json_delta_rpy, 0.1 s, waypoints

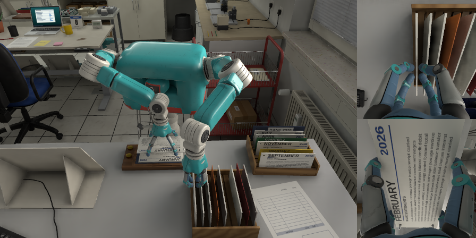R 376 72 821, 1 1 -100, -82 57 0, 126, tips 0 -82 118, 82 0 118, 0 82 117, -82 0 118. L 611 244 884, 0 0 -100, -83 56 0, 17, tips 0 15 123, 15 0 123, 0 -15 123, -16 0 124. Base. Camera 1230 325 1583, -80 -17 -57, -19 98 -2

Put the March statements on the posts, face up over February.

{"right": {"position": {"x": 0.3, "y": 0.0, "z": -10.3}, "rotation": {"roll": -0.2, "pitch": 0.2, "yaw": 0.4}, "thumb": {"thumb_x": -1.0, "thumb_y": 10.2, "thumb_z": 4.2}, "index": {"index_x": -14.0, "index_y": -2.0, "index_z": 6.0}, "middle": {"middle_x": -1.0, "middle_y": -16.9, "middle_z": 7.0}, "ring": {"ring_x": 18.1, "ring_y": -2.0, "ring_z": 7.1}}, "left": {"position": {"x": -0.5, "y": -0.3, "z": 0.0}, "grip": 0.14, "thumb": {"thumb_x": 0.0, "thumb_y": -1.0, "thumb_z": -0.9}, "index": {"index_x": -1.2, "index_y": 0.0, "index_z": -1.2}, "middle": {"middle_x": 0.0, "middle_y": -0.1, "middle_z": -0.7}, "ring": {"ring_x": 0.1, "ring_y": 0.0, "ring_z": 0.0}}}
